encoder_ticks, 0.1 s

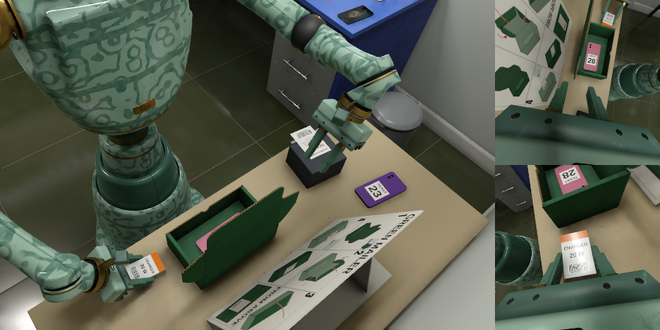R joints 21 39 -33 84 106 -76 -54, 428 -199 822, 8 69 -72, 99 -12 -1, 51. L joints 58 32 -34 82 121 -123 -13, 537 192 1058, 0 -50 -87, -100 -1 0, 36. Torso joints 399. Base. Camera 820 -301 1761, -41 42 -81, 63 77 8
2288,2488,1671,3000,3254,1187,1433,51,2711,2410,1657,2976,3422,649,1897,36,399,0,0,2048

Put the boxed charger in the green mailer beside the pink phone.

2292,2505,1670,3032,3260,1180,1464,39,2702,2405,1659,2978,3410,656,1890,36,399,0,0,2048
